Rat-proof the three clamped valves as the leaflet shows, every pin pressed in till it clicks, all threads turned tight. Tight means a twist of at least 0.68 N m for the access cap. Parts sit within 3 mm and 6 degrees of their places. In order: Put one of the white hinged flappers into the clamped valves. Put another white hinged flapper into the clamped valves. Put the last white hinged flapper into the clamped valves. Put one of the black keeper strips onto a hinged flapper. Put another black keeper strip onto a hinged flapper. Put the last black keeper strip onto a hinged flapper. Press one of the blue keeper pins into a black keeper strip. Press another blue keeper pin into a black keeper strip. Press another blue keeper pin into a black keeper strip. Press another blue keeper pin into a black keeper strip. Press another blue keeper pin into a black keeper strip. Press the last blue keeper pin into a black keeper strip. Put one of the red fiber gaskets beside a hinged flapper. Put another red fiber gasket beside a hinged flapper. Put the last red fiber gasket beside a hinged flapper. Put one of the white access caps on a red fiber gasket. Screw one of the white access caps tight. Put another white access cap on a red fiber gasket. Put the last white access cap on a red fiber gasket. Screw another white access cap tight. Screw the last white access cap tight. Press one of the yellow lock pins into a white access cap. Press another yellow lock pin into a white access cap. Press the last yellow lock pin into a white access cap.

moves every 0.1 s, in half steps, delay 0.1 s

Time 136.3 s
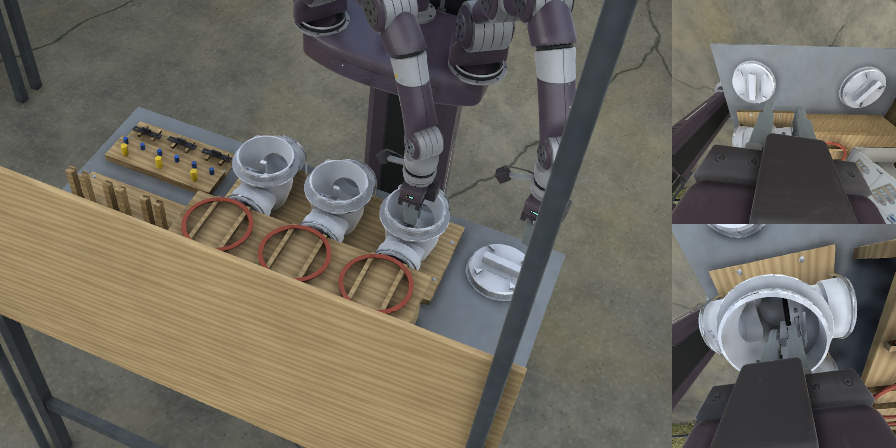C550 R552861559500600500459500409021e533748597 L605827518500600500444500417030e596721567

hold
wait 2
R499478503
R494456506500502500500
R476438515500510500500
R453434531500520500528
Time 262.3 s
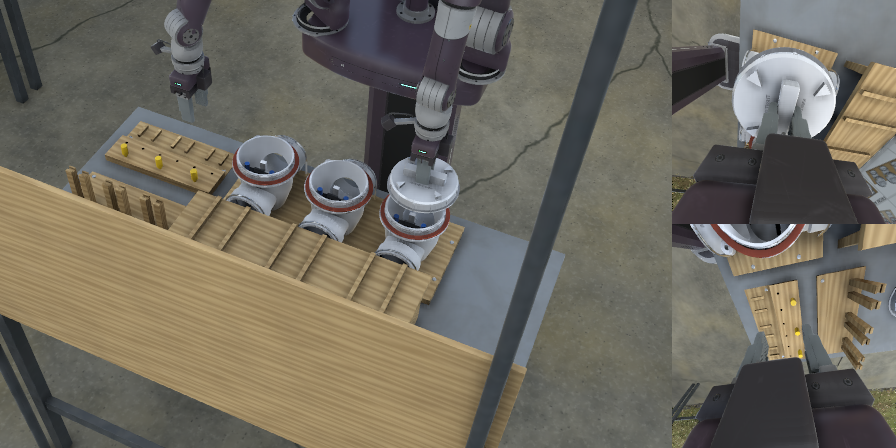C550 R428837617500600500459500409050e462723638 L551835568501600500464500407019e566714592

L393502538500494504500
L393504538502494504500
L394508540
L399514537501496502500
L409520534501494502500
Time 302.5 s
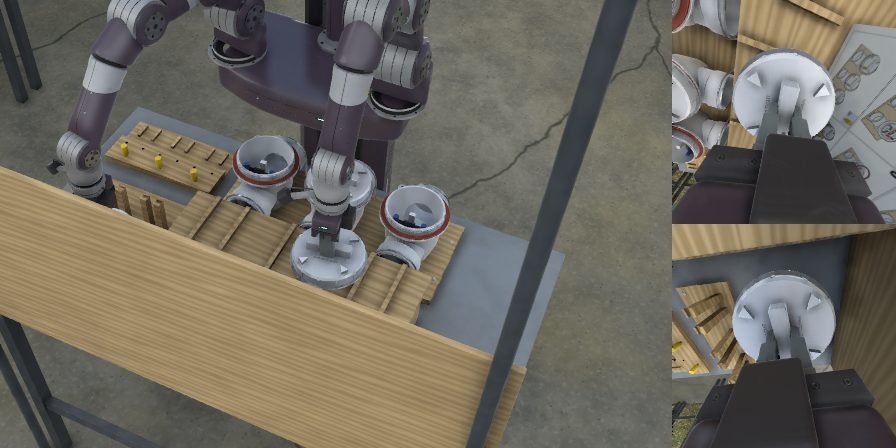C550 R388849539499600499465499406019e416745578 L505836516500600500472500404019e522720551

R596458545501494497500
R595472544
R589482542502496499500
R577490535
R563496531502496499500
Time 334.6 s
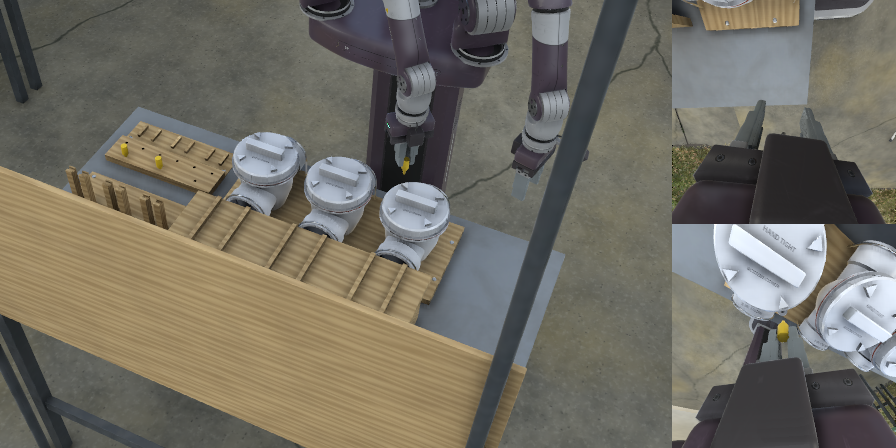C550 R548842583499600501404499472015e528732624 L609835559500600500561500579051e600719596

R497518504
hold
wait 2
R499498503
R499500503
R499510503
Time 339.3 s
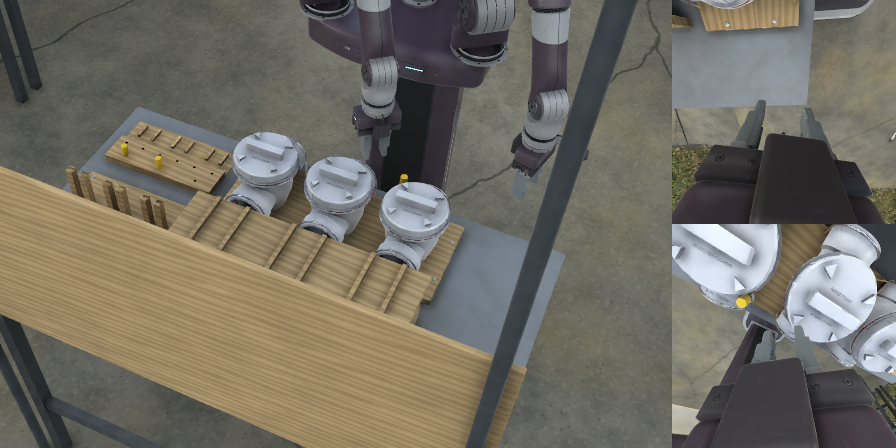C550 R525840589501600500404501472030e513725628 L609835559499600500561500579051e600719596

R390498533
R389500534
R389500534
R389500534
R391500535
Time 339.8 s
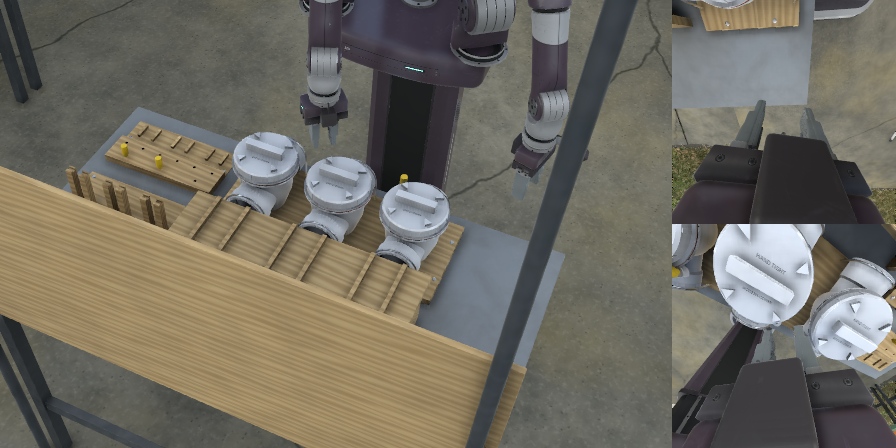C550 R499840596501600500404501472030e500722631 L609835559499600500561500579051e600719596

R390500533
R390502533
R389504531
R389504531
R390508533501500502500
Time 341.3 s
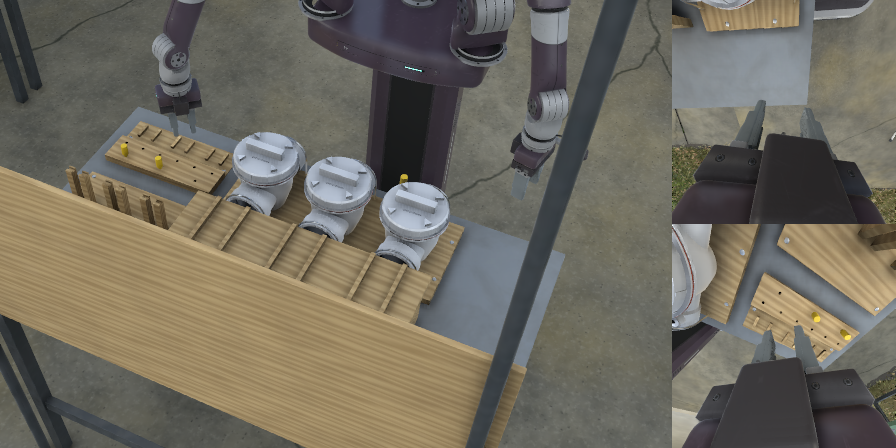C550 R414857620501600500404501472030e446745642 L608835559500600500561500579051e600719596

R426562523
R445560517
R466556512
R485546506
R496534502
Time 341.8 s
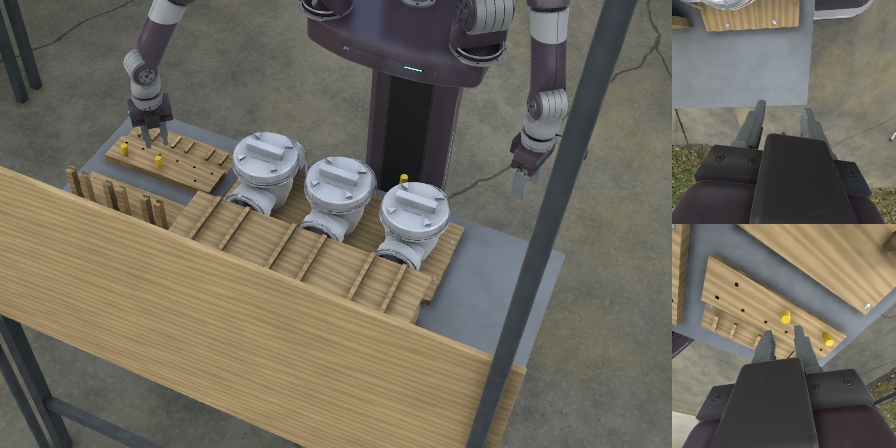C550 R400871624501600501404501472030e438759644 L608835559500600500561500579051e600719596

R501516502
R501506502
hold
R501498502
R501500502
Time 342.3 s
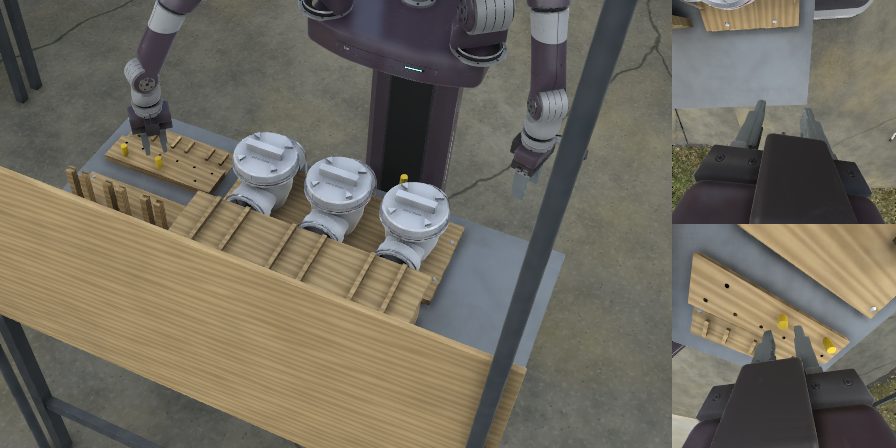C550 R399875624500600500404500472030e437763643 L608835559500600500561500579051e600719596

R501510502
R502522504497500499500
R502528504
R502526504
R501524502
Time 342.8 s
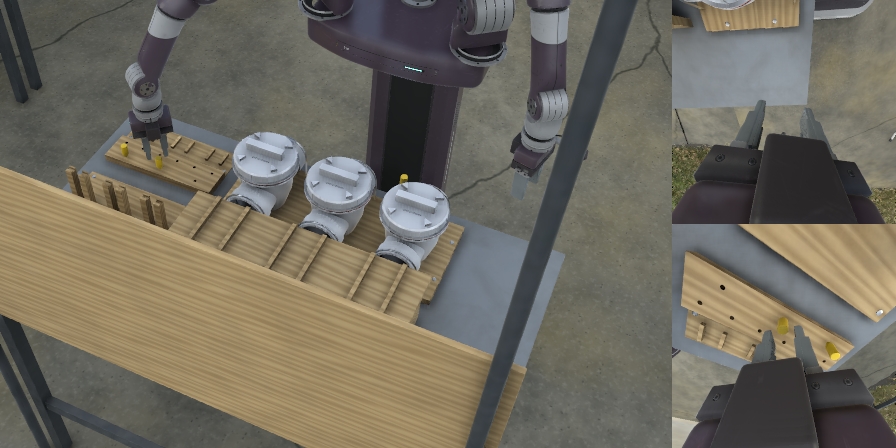C550 R399881624500600499404500472030e436768643 L608835559500600500561500579051e600719596

R501520502
R503512501
hold
hold
R501498502500500500470
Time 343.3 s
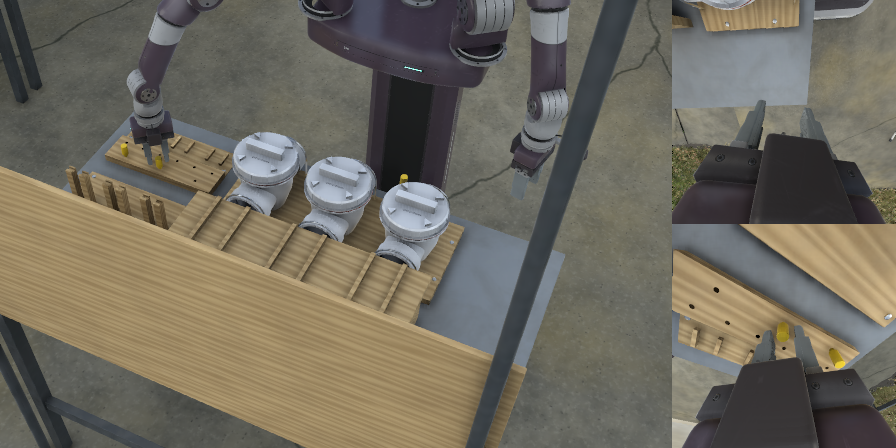C550 R399884624500600499404500472030e436770643 L608835559500600500561500579051e600719596

hold
hold
hold
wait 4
R504498500
hold
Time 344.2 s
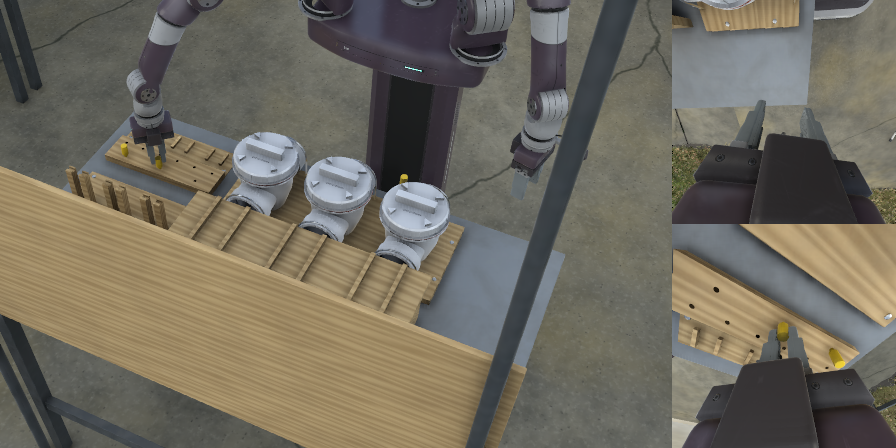C550 R399884624500600499404500472015e436770643 L608835559500600500561500579051e600719596

hold
R503480501
R503458501
R506430499
R513414499
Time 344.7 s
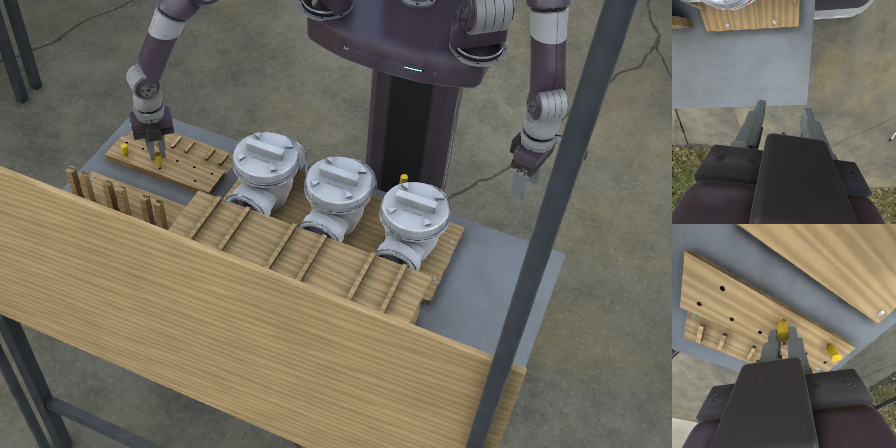C550 R400879624500600499404500472015e436767643 L608835559500600500561500579051e600719596

R523400496
R534394495
R545394491502500499500
R556398490
R567406488
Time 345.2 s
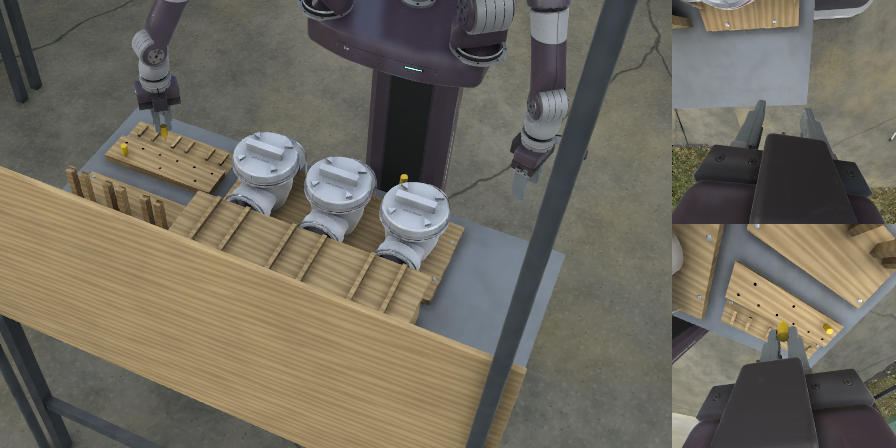C550 R409850622499600499404499472015e448739645 L608835559500600500561500579051e600719596

R575414486
R584424483
R593434483
R601452481
R607468480
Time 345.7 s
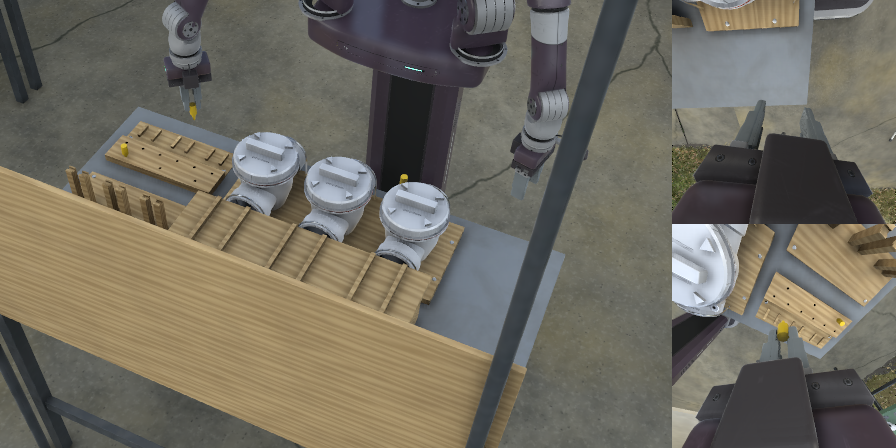C550 R431832617499600500404499472015e466722646 L608835559500600500561500579051e600719596

R610484480
R612492479
R614496478
R614496478
R614498478
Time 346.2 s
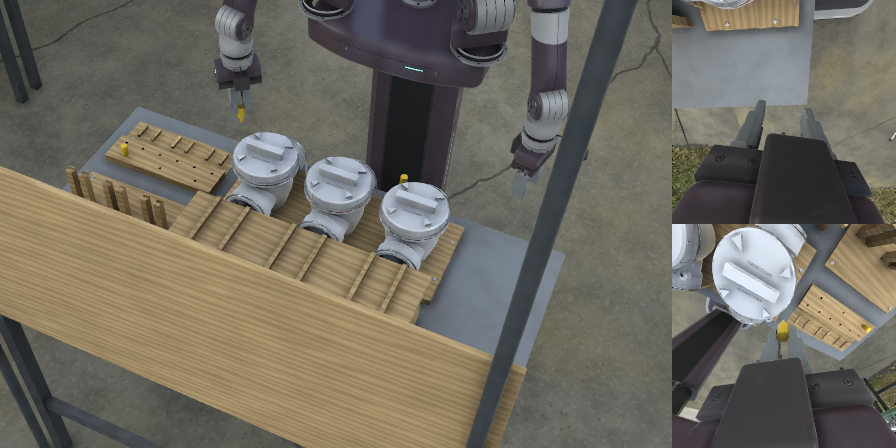C550 R457830612499600500404499473015e479717645 L608835559500600500561500579051e600719596

R612498479
R612498479
R612500479501500497500
R612500479
R609504479e552508492 Le500498500
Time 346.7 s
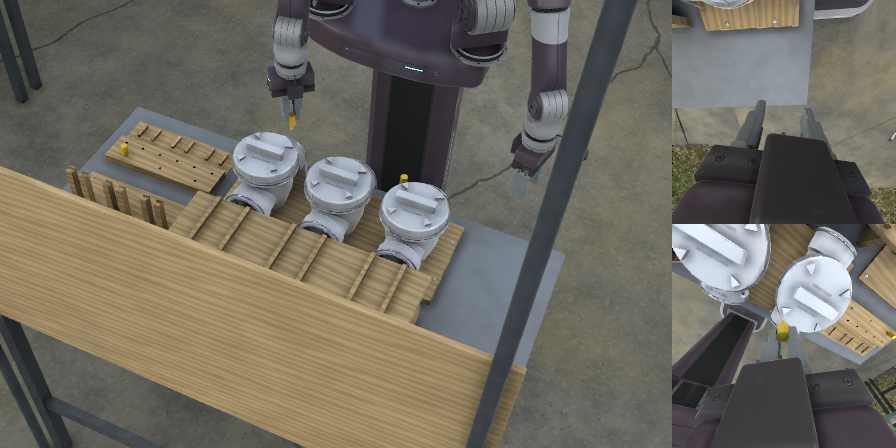C550 R486830606499600500404499473015e493715643 L609835559500600500561500579051e600719596

R593522483
R573540487
R544552492
R520556498
R504548500497500499500
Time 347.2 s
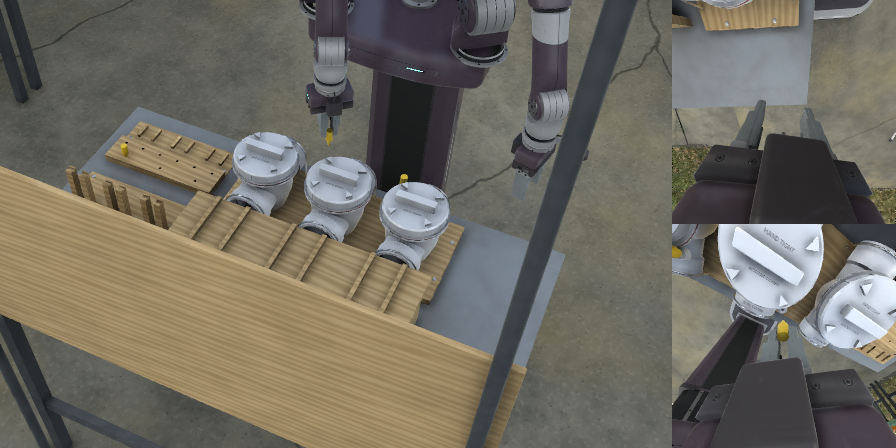C550 R505839602500600501404500473015e504720636 L609835559500600500561500579051e600719596

R499534503
R499516503
hold
hold
hold
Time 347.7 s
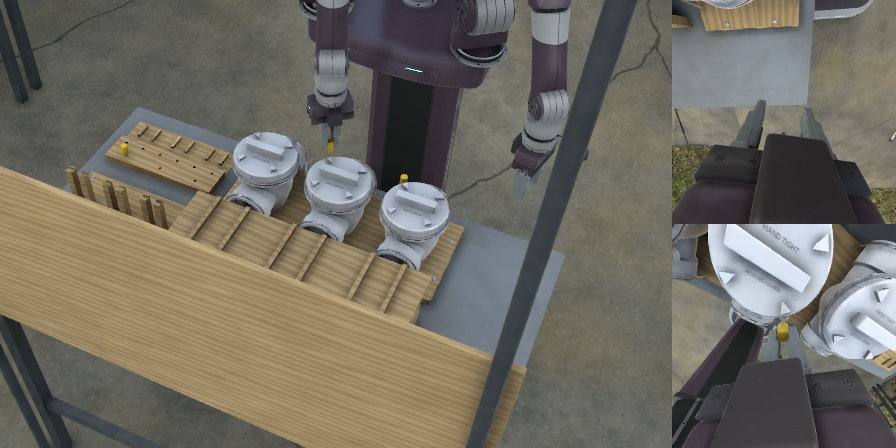C550 R505845602500600500404500473015e504725631 L609835559500600500561500579051e600719596

hold
hold
R497500504
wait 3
R497512504
R497526504
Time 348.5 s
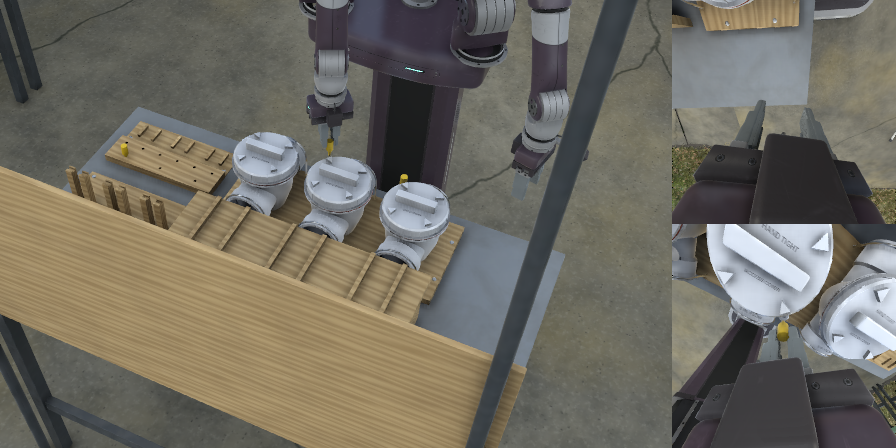C550 R505845602500600500404500473015e504725631 L609835559500600500561500579051e600719596

R497530504
R499524503
R499520503
R499518503
R497520504
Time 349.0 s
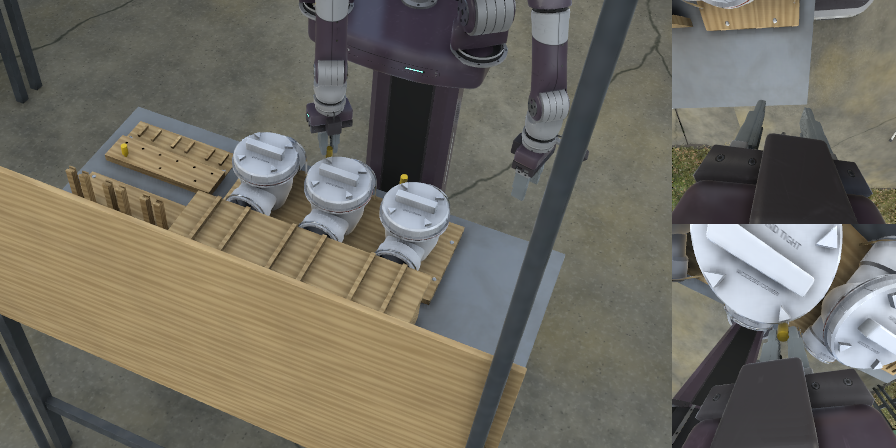C550 R505852602500600500404500473015e504730627 L609835559500600500561500579051e600719596

R497520504
R499518503
R499512503
hold
hold
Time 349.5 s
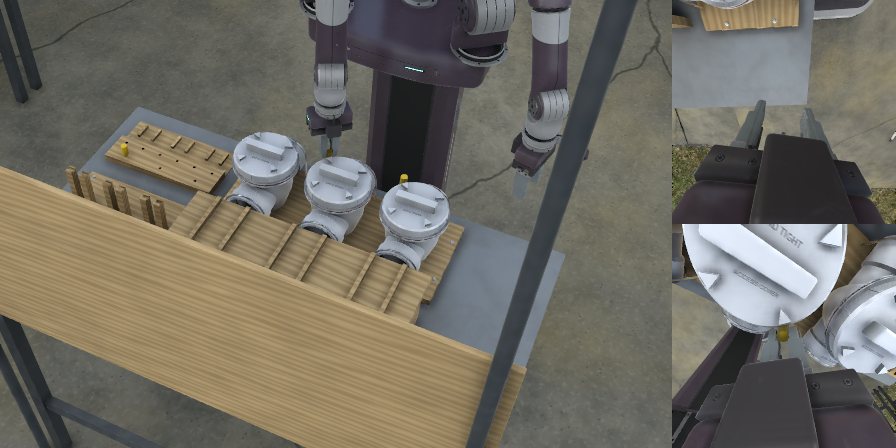C550 R505854602500600499404500473015e504732626 L609835559499600500561500579051e600719595

R499504503
R499498503
R499496503
hold
hold
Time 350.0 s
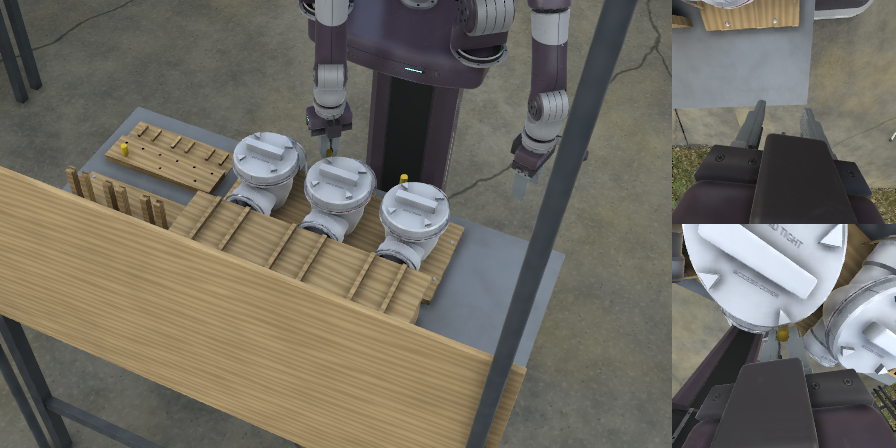C550 R505854602500600500404500473015e504731626 L609835559500600500561500579051e600719596

R499498503500500500510
R499498503500500500509
hold
R499500503
hold
hold
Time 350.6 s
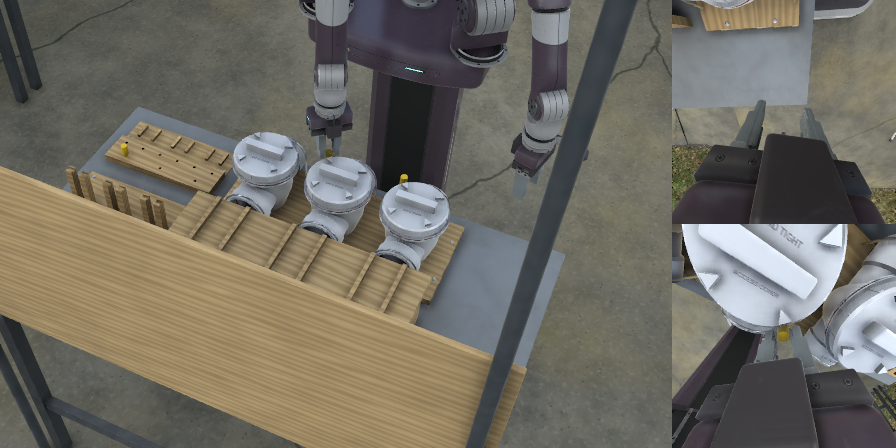C550 R505854602500600500404500473024e504732626 L609835559500600500561500579051e600719596

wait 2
R497478504
R495456503
R479436507
R455430513502500499506
R427450520
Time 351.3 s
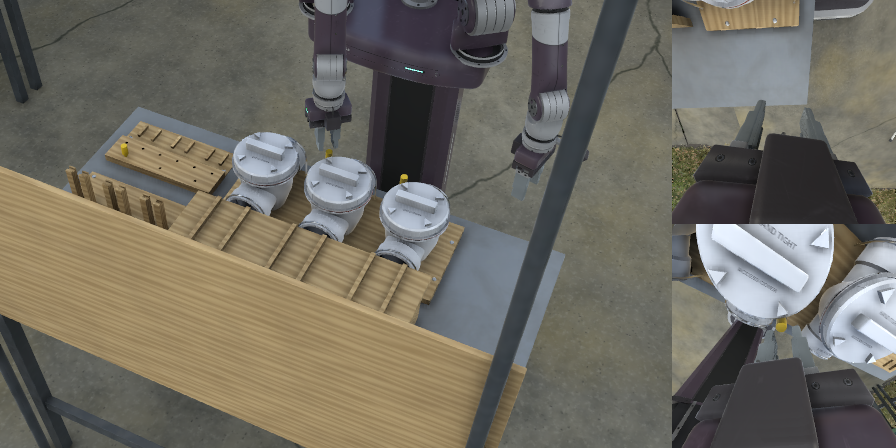C550 R503846602500600499404500473024e503725631 L609835559499600500561500579051e600718596

R403476526
R391494530
R388498530
R391500530
R391500530
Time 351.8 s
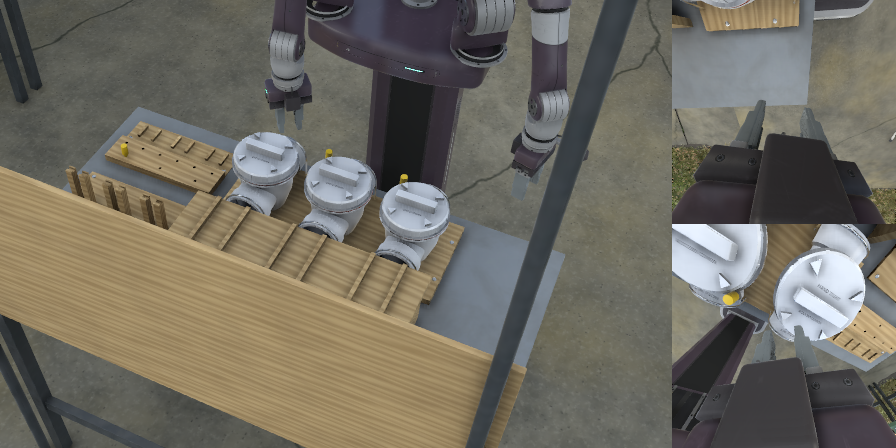C550 R477840609501600500404501473030e486721639 L609835559499600500561500579051e600719596

R391502530499500503500
R388504530
R388508530
R388512530501500502500
R391520530
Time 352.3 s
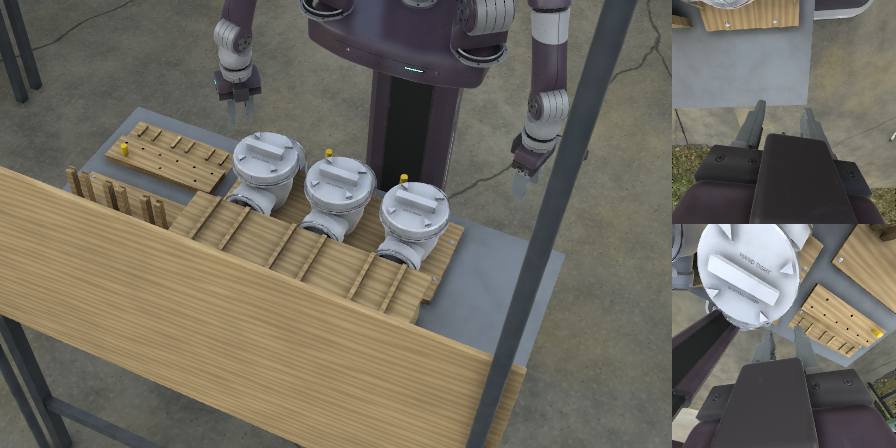C550 R448841616501600499404501472030e469724643 L609835559499600500561500579051e600719596

R393526529
R395532528
R396536527
R396540527
R396542527
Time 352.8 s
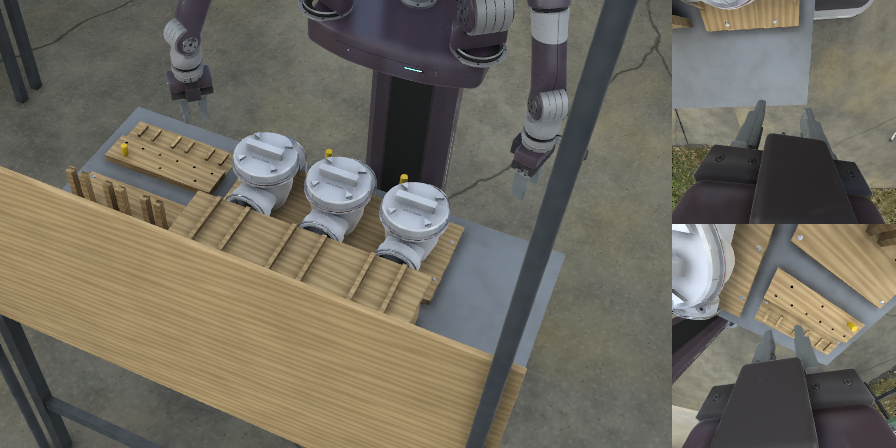C550 R424847622501600500404501472030e455733645 L608835559500600500561500579051e600719596

R396546527
R399548528
R401548527
R403548526499500503500
R406548524
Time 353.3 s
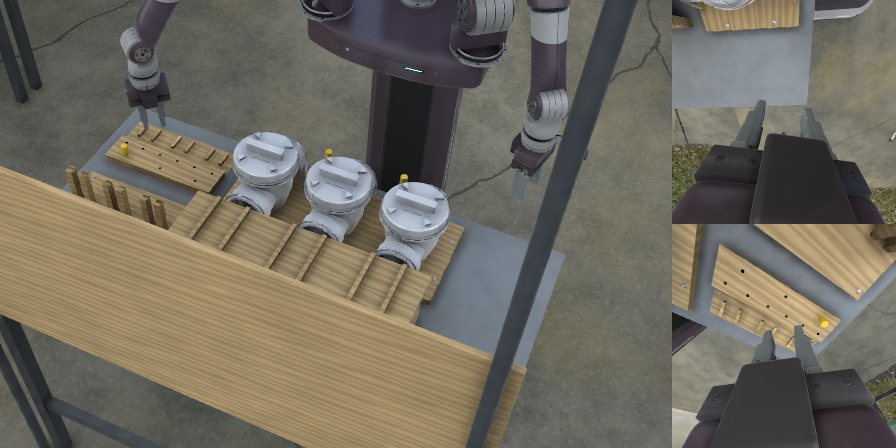C550 R397859629501600500404501472030e439750648 L608835559500600500561500579051e600718596

R416548521
R433546519
R451542515
R473536508
R490530503
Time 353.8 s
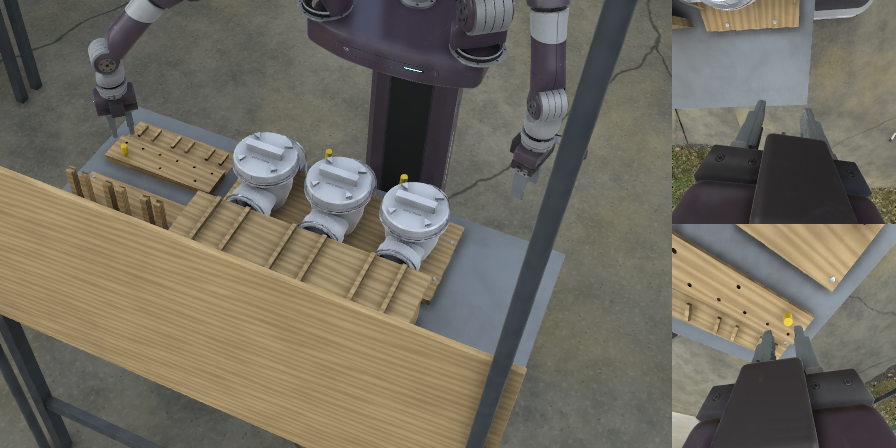C550 R378871634501600500404501472030e430772652 L608835559500600500561500579051e600718596

R498518501
hold
hold
hold
hold
hold
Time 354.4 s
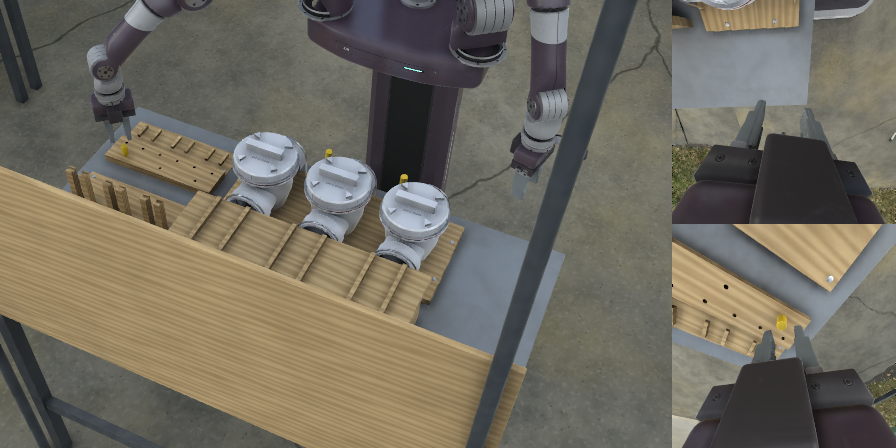C550 R376875634500600500404500472030e429777652 L608835559500600500561500579051e600718596

R503496501
R504496500
hold
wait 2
R502510504
R503522505
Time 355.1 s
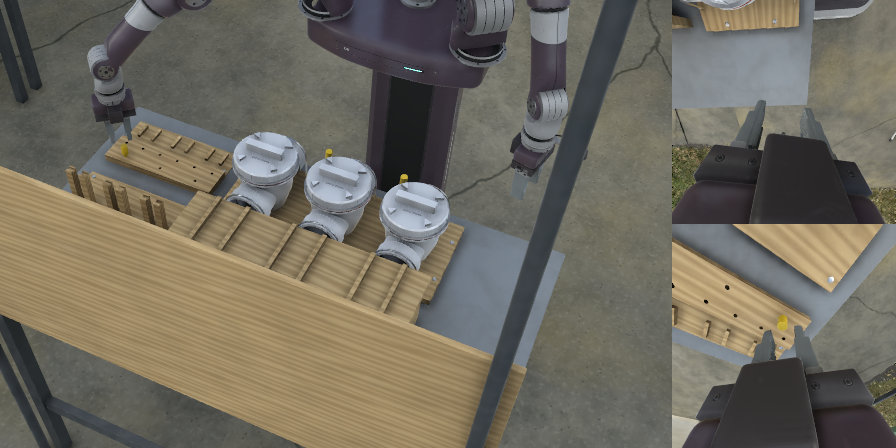C550 R376875634500600500404500472030e429776652 L608835559500600500561500579051e600718596

R505530504
R504528503
R503526501
R500520500
R501512502
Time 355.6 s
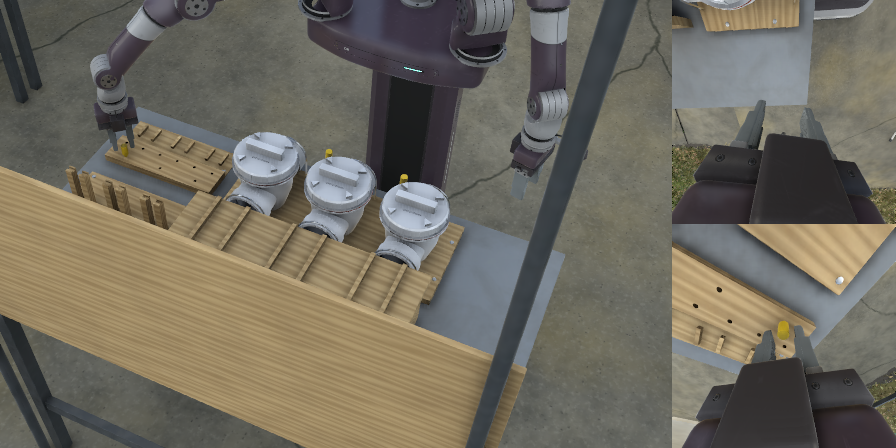C550 R377883635500600500404500472030e429784652 L608835559500600500561500579051e600718596

hold
hold
R503498501500500500470
hold
hold
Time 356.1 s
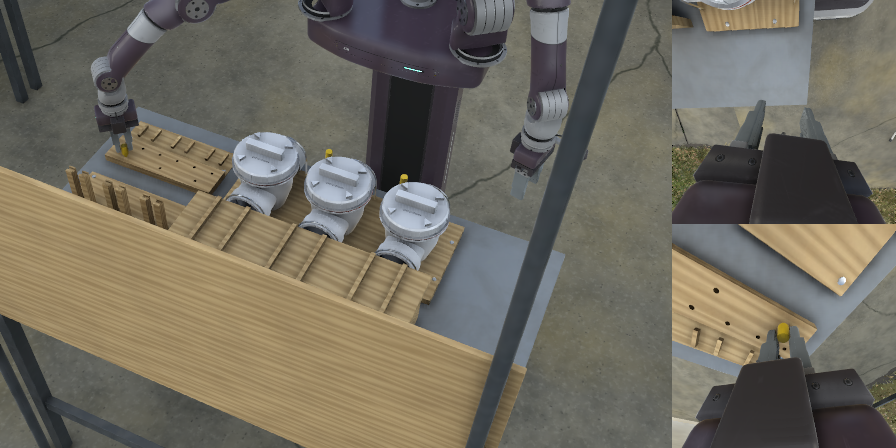C550 R377884635500600500404500472015e429785652 L608835559500600500561500579051e600718596

hold
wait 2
R503478501
R503456501
R504430500
R513412499
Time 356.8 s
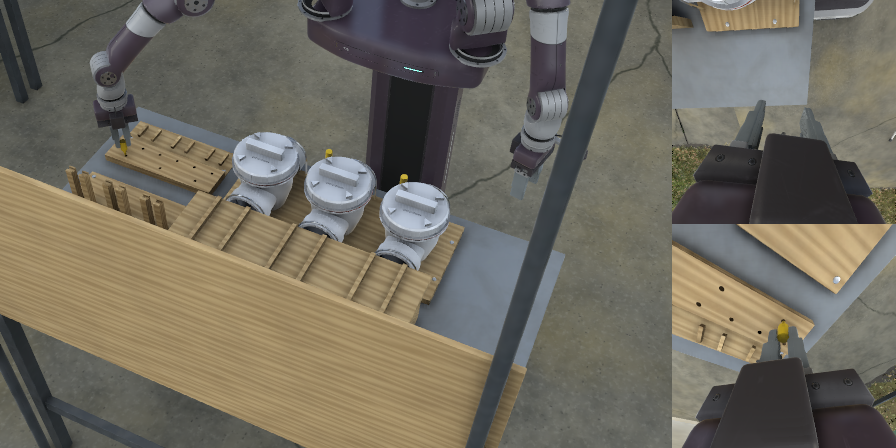C550 R377877635500600500404500472015e429776652 L608835559500600500561500579051e600718596

R526396497
R538392495
R551394493
R562400493
R573406492
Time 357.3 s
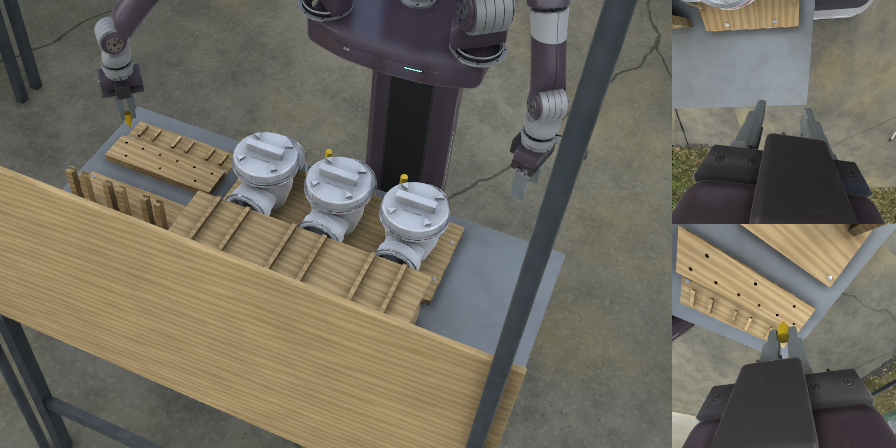C550 R387851633499600500404499472015e437749652 L608835559500600500561500579051e600719596

R581414490
R589424487
R598434487
R606452485
R610468485
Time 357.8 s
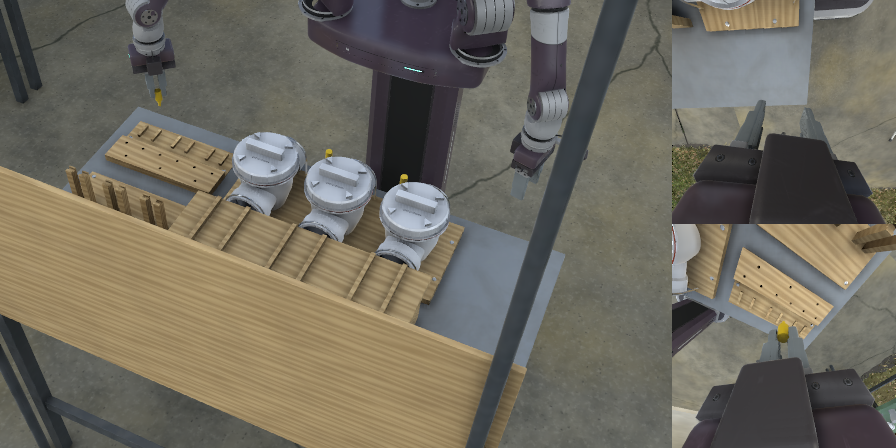C550 R407834630499600500404499472015e451730652 L608835559500600500561500579051e600719596

R613482486
R615490485
R618496485
R618498485
R616498486
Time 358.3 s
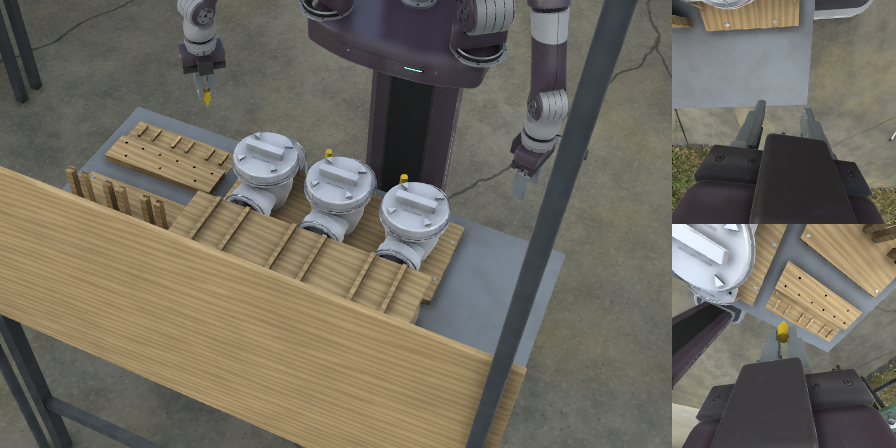C550 R440831624499600500404499472015e472718651 L608835559500600500561500579051e600719596

R611504487
R596522488
R577540490
R545554495499500498500
R521556500
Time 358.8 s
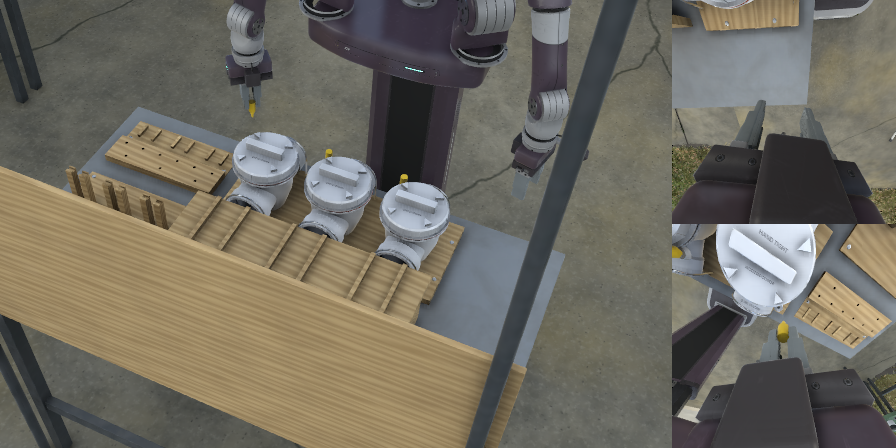C550 R461836621500600500404500472015e480717648 L609835559500600500561500579051e600719596

R505548502
R501534502
R501518502
hold
hold
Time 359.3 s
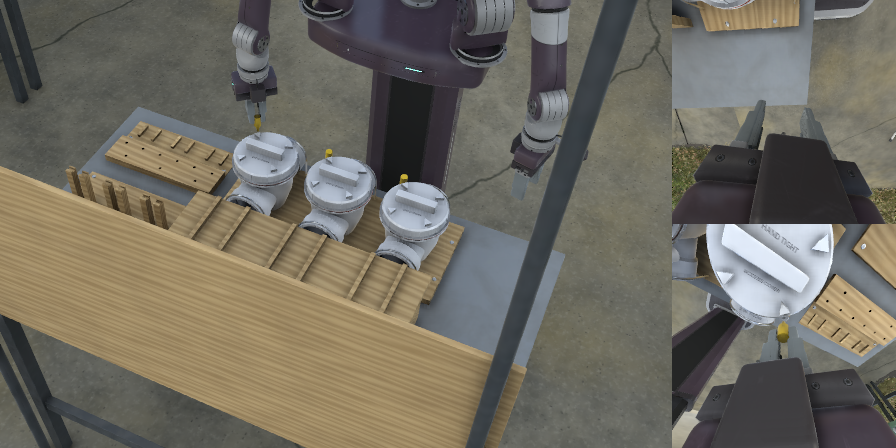C550 R462846621500600500404500473015e477724642 L608835559500600500561500579051e600719596

hold
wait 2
R499498503
R497498504
hold
hold
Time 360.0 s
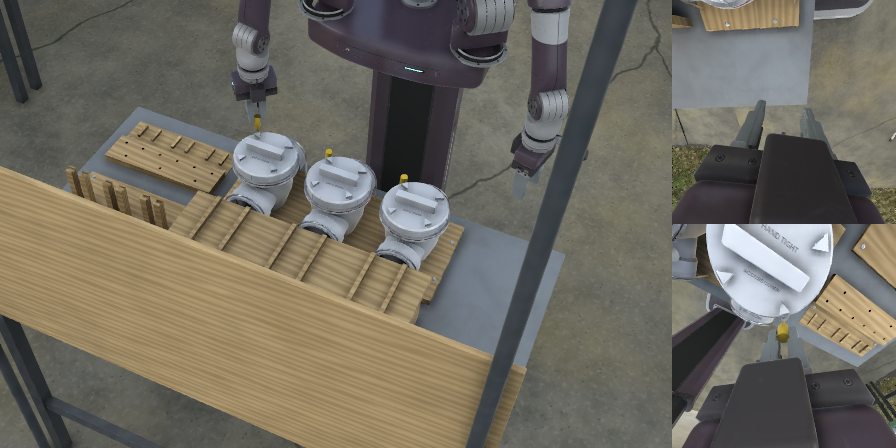C550 R462846621500600500404500472015e477724642 L609835559500600500561500579051e600719596

hold
R501514502
R500526504
R500528504
R499524503
R501520502
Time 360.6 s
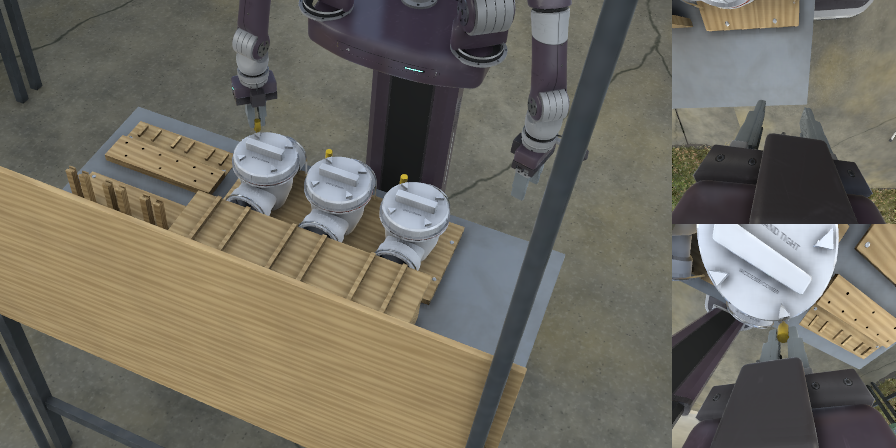C550 R462851621500600500404500473015e475728639 L608835559500600500561500579051e600719596

R501518502
R499520503
R499522503
hold
R499512503
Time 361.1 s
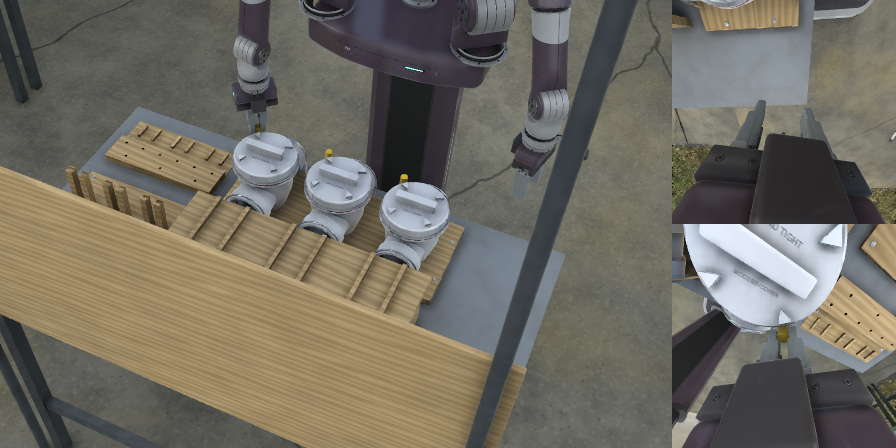C550 R462855621500600499404500472015e473731637 L609835559499600500561500579051e600719596

hold
hold
R499504503
R499498503
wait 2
R499498503501500502500
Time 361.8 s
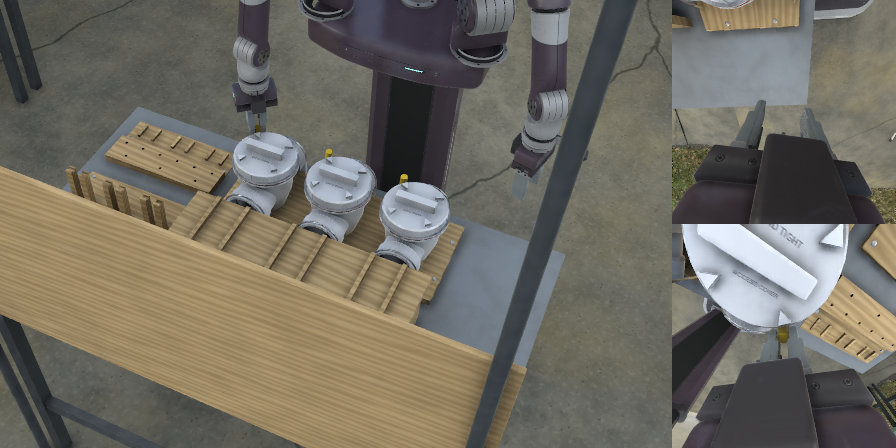C550 R462855621500600500404500472015e474731637 L608835559500600500561500579051e600719596

hold
hold
hold
R499498503500500500510
R499500503500500500509
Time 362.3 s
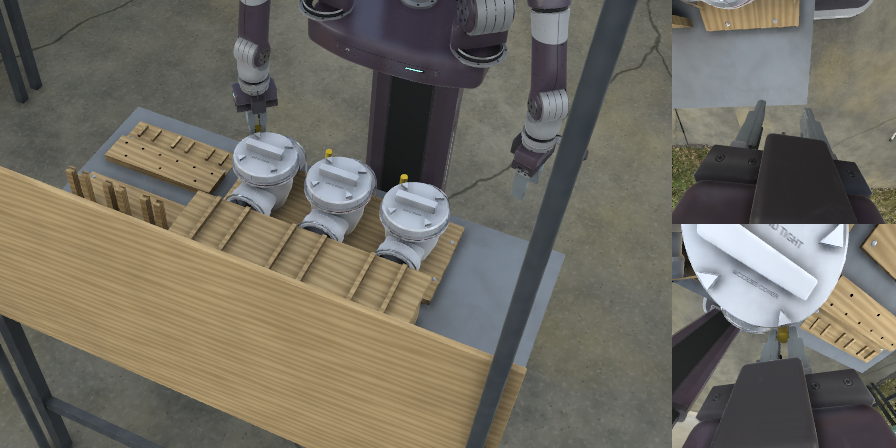C550 R462855621500600500404500472015e474731637 L608835559500600500561500579051e600719596

hold
hold
hold
hold
hold
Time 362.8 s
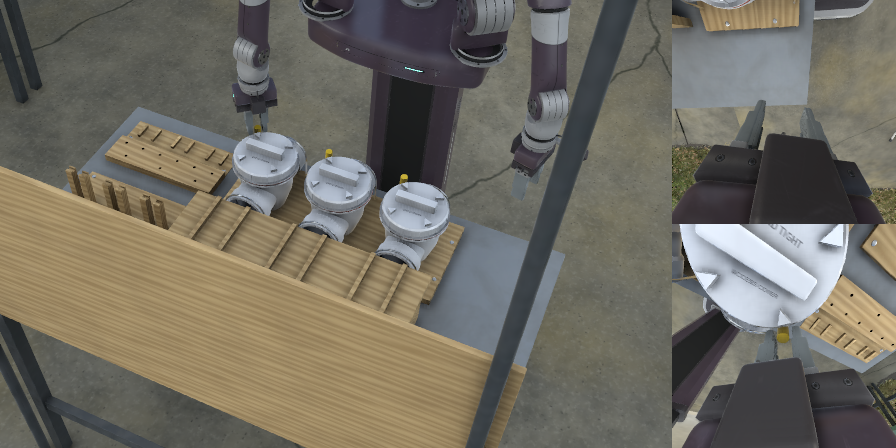C550 R462855621500600500404500472024e473731637 L608835559500600500561500579051e600719596

R501482502
R499460503500500500526
R494436506
R485422510
R465422519
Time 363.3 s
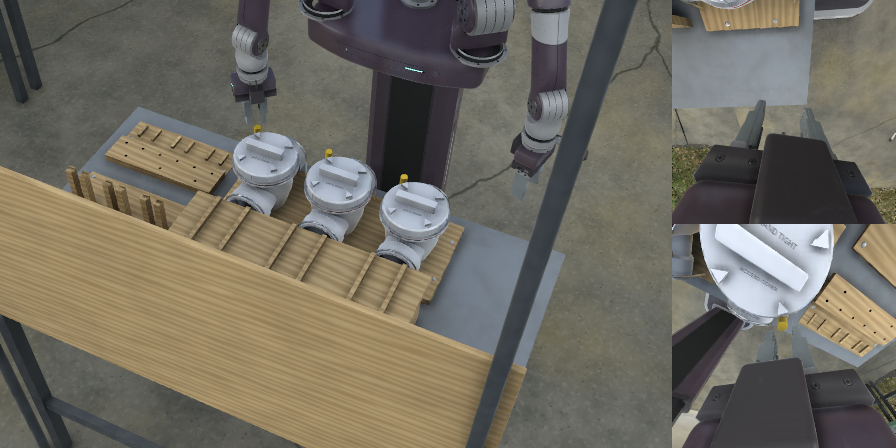C550 R461843622500600500404500472024e477722644 L609835559500600500561500579051e600719596

R446430530
R428450540
R417470544
R418488543
R424500540
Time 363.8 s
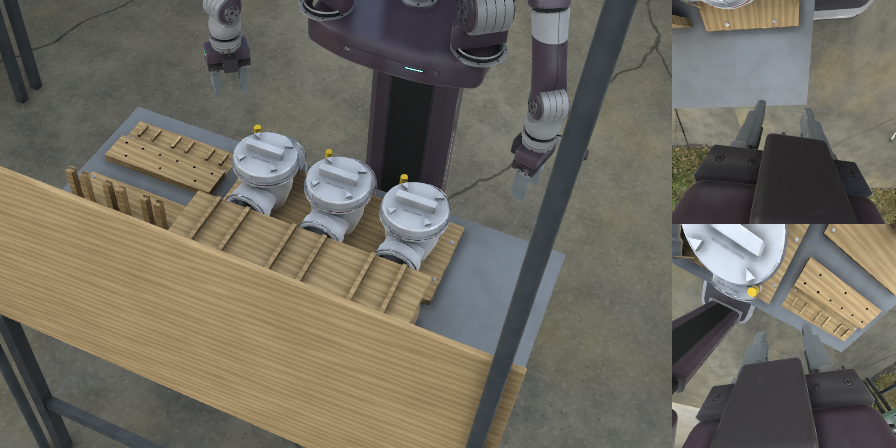C550 R443831631500600500404500472050e473716655 L608835559499600500561500579051e600719596

R437508535501500502500
R450512530
R464512522
R475510516
hold
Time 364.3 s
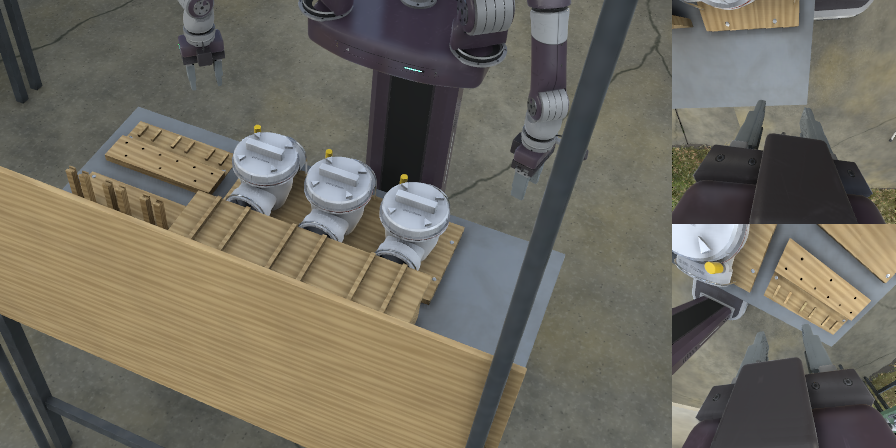C550 R431834638500600500404500472050e465719657 L608835559500600500561500579051e600719596

R495500503
hold
hold
hold
hold
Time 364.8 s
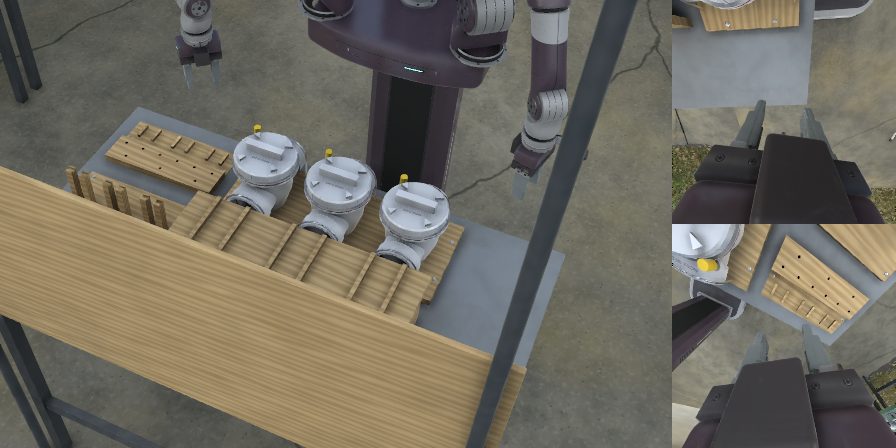C550 R430834638500600500404500472050e465720657 L608835559500600500561500579051e600719596

hold
hold
hold
hold
hold
